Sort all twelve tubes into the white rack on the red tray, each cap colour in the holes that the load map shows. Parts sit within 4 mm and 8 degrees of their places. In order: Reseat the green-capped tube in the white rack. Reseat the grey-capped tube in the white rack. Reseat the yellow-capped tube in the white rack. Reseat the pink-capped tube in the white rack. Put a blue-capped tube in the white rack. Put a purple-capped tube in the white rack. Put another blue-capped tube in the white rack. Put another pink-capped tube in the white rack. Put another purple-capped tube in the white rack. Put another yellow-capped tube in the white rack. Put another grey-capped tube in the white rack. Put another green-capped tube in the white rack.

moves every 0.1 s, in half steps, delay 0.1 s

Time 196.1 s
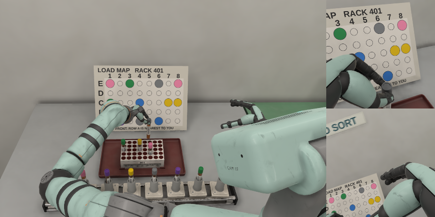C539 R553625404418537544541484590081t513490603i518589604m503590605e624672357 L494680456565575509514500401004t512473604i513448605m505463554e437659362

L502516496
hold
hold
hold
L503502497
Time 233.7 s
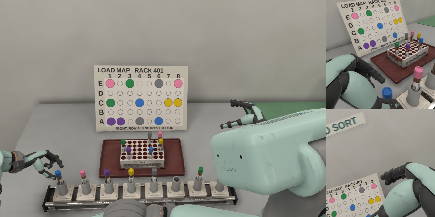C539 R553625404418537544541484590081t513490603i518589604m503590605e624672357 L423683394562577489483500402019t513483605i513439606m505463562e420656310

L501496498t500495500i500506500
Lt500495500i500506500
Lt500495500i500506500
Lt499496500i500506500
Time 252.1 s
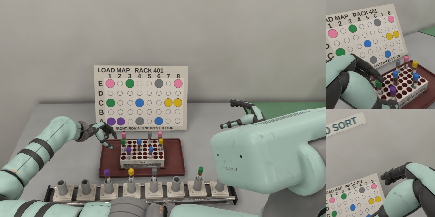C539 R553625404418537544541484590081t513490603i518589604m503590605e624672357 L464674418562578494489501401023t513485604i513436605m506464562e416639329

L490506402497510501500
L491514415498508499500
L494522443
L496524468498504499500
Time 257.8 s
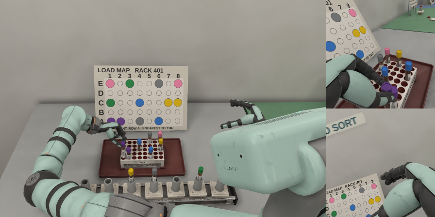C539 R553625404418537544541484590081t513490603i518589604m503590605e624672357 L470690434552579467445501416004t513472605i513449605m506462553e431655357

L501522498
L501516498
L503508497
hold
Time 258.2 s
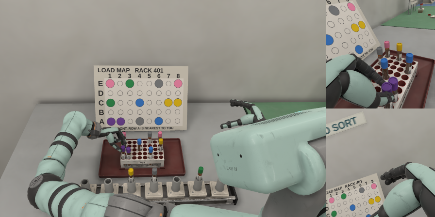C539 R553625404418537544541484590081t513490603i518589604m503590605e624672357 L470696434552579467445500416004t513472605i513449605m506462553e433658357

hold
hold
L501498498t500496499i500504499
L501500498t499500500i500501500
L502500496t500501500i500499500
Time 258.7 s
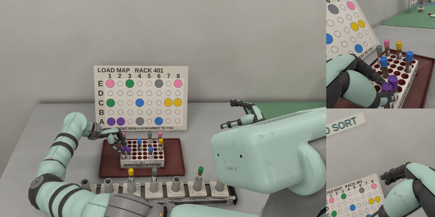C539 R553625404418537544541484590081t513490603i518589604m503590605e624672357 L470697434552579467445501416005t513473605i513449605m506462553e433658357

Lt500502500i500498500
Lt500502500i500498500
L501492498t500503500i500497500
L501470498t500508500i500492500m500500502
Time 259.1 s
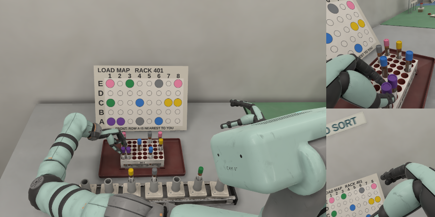C539 R553625404418537544541484590081t513490603i518589604m503590605e624672357 L470697434552579467445500416008t513475605i513446606m506462553e433658357

L504444495500498500500t500510500i500491500m500500505
L506430487500494500500
L507426479500492500500m499500505
L509432469500490500500m499501504
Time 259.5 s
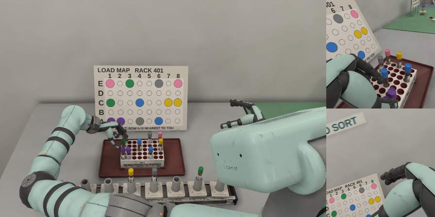C539 R553625404418537544541484590081t513490603i518589604m503590605e624672357 L471685432553579468448500415021t513484605i513438606m506463558e429654355

L512444457500488500500m500501504
L516460444499486497500
L519472432499486497500m500500501
L523484416498484499500
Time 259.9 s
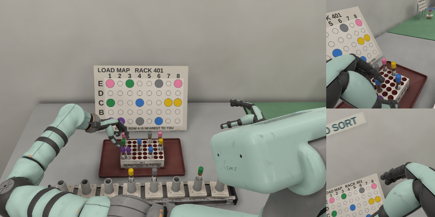C539 R553625404418537544541484590081t513490603i518589604m503590605e624672357 L473675423556579474457500410022t513485605i513437606m506464562e421646345

L529494403499482497500
L531504402499484497500
L527514413498486499500
L519522441498492499500
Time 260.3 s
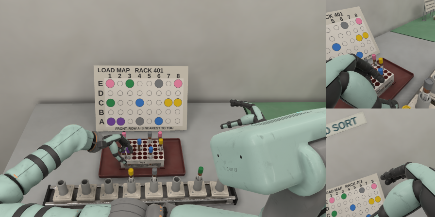C539 R553625404418537544541484590081t513490603i518589604m503590605e624672357 L479675403559579481469500405022t513485605i513437606m505464562e415637326

L512524468499496497500
L503514488
L502504496500500500500
hold
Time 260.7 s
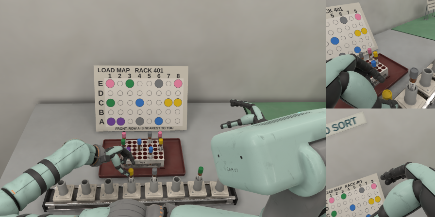C539 R553625404418537544541484590081t513490603i518589604m503590605e624672357 L481679397560578483472500404022t513485605i513437606m505464562e414638318

L502496496
L502498496t500496500i500503500
L501512498t500494500i500505500
L503524499t500494500i500505500
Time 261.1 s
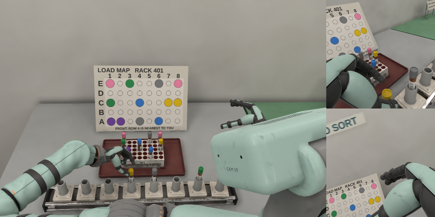C539 R553625404418537544541484590081t513490603i518589604m503590605e624672357 L481680397560578483472500404020t513484605i513438606m505464562e414638318

L503518499t500494500i500506500
Lt500495500i500506500
Lt500495500i500506500
Lt500495500i500506500
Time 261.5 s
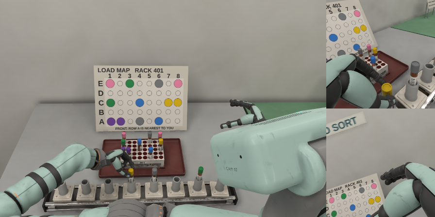C539 R553625404418537544541484590081t513490603i518589604m503590605e624672357 L481684397560578483472500404010t513477605i513445606m505464562e415641318

Lt500495500i500506500
Lt500498500i500504500
Lt500495498i501506498
Lt500491497i501508497m500500497
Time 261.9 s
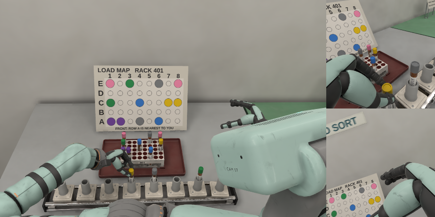C539 R553625404418537544541484590081t513490603i518589604m503590605e624672357 L481683397560578483472500404006t513475605i513449606m505464562e415641318

hold
Lt501490497i501509497
L501494498m500500497
L502474496
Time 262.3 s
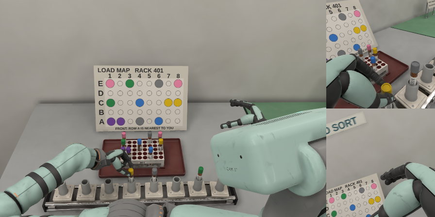C539 R553625404418537544541484590081t513490603i518589604m503590605e624672357 L481683397560578483472500404004t512473604i513449606m505463559e415641318

L502452496
L503436497m500500497
L504430500
L509438515500498500500
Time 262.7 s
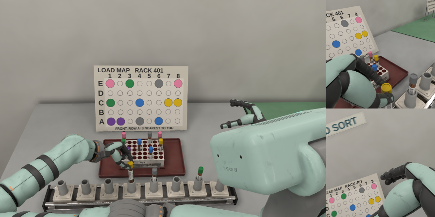C539 R553625404418537544541484590081t513490603i518589604m503590605e624672357 L481673397560578483472500404004t512473604i513449606m505463556e414636318

L516454533500494500500t502491498m500500498
L529472558500488500500
L538484579500482500500
L534488587500478500500e519470587
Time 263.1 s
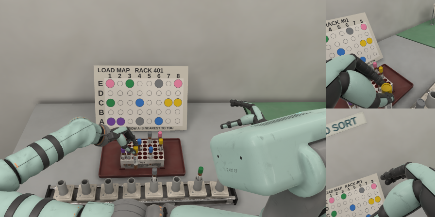C539 R553625404418537544541484590081t513490603i518589604m503590605e624672357 L486665408561578486478499402004t513473605i513449606m505463554e414626327

L533492586503476499500e516526574
L537496586503476499500e523558578
L541498592502476501500
L543500593502476501500
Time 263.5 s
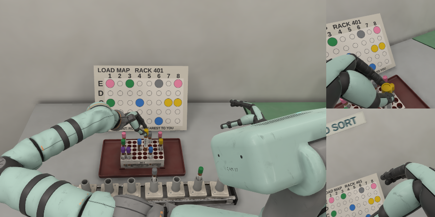C539 R553625404418537544541484590081t513490603i518589604m503590605e624673358 L493664428562578496495499400004t513473605i513449606m505463554e419627345

L541508586502480501500
L534520563504486502500
L521534537504490502500
L509550515
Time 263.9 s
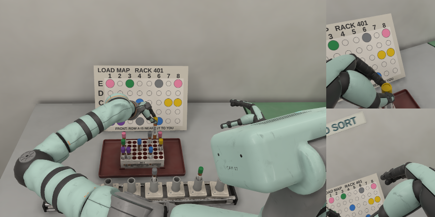C539 R553625404418537544541484590081t513490603i518589604m503590605e624672358 L501668445562578504507500400004t513473605i513449606m505463554e428639361

L502566501
L502564496
L503548497
L503526497
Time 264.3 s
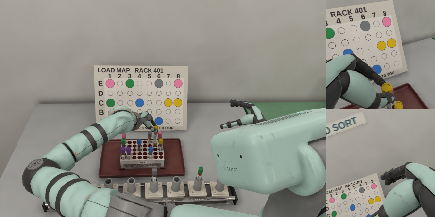C539 R553625404418537544541484590081t513490603i518589604m503590605e624672358 L501681446562578506509500400004t513473605i513449606m505463554e430647361

L503508497
hold
hold
L501500498
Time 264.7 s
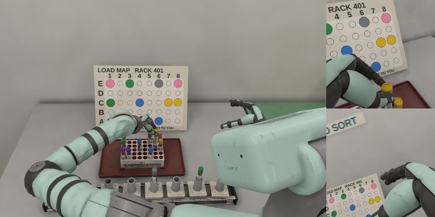C539 R553625404418537544541484590081t513490603i518589604m503590605e624672358 L501684446562578506509500400004t513473605i513449606m505463554e431650361

L501506498501500498500
L501510498
L501512498
L502508496
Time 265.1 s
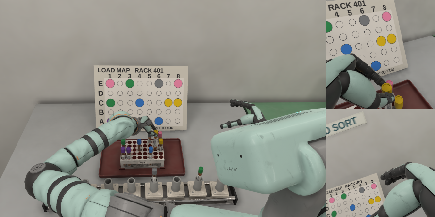C539 R553625404418537544541484590081t513490603i518589604m503590605e624672358 L501686446562578506509500400004t513473605i513449606m505463554e431651361

hold
hold
hold
L503510499
L503524499
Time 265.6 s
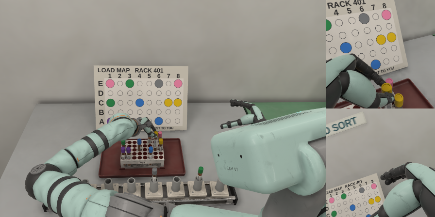C539 R553625404418537544541484590081t513490603i518589604m503590605e624672358 L501687446562578506509500400004t513473605i513449606m505463554e431651360

L502530496
L502528496
L501522498
L501516498
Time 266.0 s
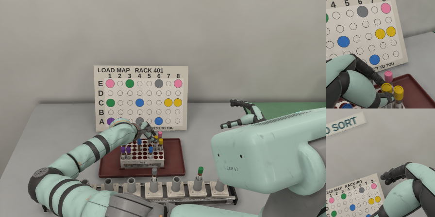C539 R553625404418537544541484590081t513490603i518589604m503590605e624672358 L501694446563578506509500400004t513473605i513449606m505463554e433655360

hold
hold
L502496496
hold
Lt501493498i501507498m500499500
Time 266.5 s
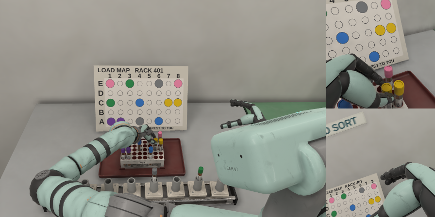C539 R553625404418537544541484590081t513490603i518589604m503590605e624672358 L501696446563578506509500400004t513473605i513449606m505463554e433656359

L503498499t500498499i500502499m500499500
L503500499t500501500i500499500m500501500
L501500498t500501500i500499500m500501500
L502500496t500502500i500498500
L502498496t500502500i499498500
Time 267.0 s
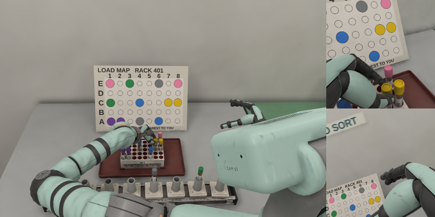C539 R553625404418537544541484590081t513490603i518589604m503590605e624672358 L501697446562578506509500400007t512475605i513448606m505463554e433657359

L501492498t500505500i499494500m500500501
L501470498t500510500i500490500m500500504
L502446494500502500500t500508500i500491500m500500503
L502432490500506500500m500500506
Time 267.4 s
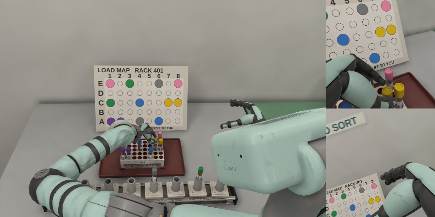C539 R553625404418537544541484590081t513490603i518589604m503590605e624672358 L501693446563578506509500400017t512482605i512440606m505464556e433656360

L502426481500512500500m500500505
L502432470500514500500
L500444459499516502500m500500502
L501458446500518500500
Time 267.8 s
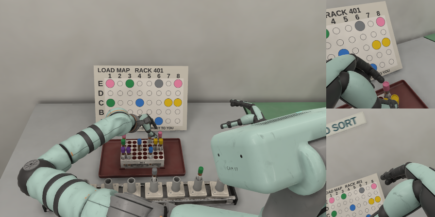C539 R553625404418537544541484590081t513490603i518589604m503590605e624672357 L501679441562578501500501400022t512485605i512436606m505464561e429646359

L502470435500520500500
L502482420500524500500
L500492409500526500500
L500498400497528501500
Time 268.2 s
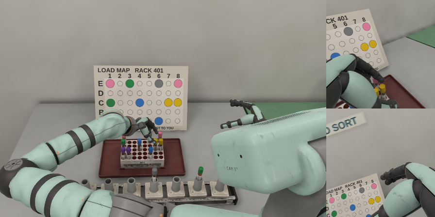C539 R553625404418537544541484590081t513490603i518589604m503590605e624672358 L501674426561579492485501401022t512485605i512436606m505464562e422637352

L501500396497528501500
L503506401498524499500e482466451
L502514414498518499500e486476457
L501522442498512499500
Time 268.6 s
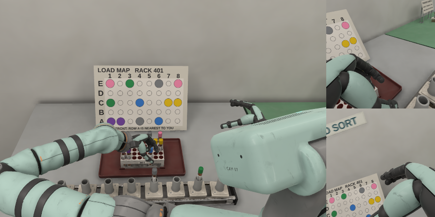C539 R553625404418537544541484590081t513490603i518589604m503590605e624672357 L501675405558579480467501405022t512485605i512436606m505464562e417627341

L503524468500508500500
L501514487
hold
L502498496
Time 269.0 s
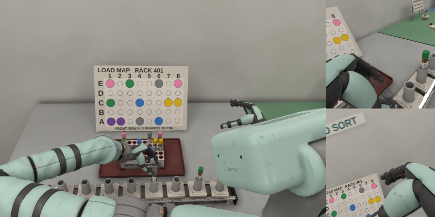C539 R553625404418537544541484590081t513490603i518589604m503590605e624672357 L500679399558579478463501407022t512485605i512436606m505464562e416627337

hold
L502500496t500497500i500505500
L503514499t500494500i500507500
L504526500i500507500
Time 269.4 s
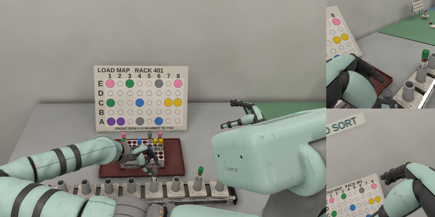C539 R553625404418537544541484590081t513490603i518589604m503590605e624672357 L500680398557579478463501407020t512484605i512439606m505464562e416627336

L504518500t500495500i500508500
Lt500495500i500507500
L502498496t500495500i501508500
Lt500495500i501508500
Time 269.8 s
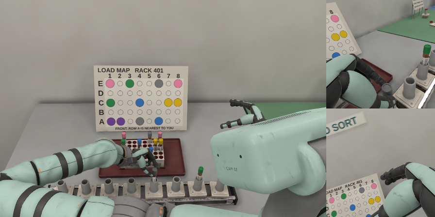C539 R553625404418537544541484590081t513490603i518589604m503590605e624672357 L501684399557579477463500407009t512477605i513447606m505464562e416632337

Lt500495500i501508500
Lt501496499i501505498
Lt501492497i502509496m500500498
Lt501491497m500500497
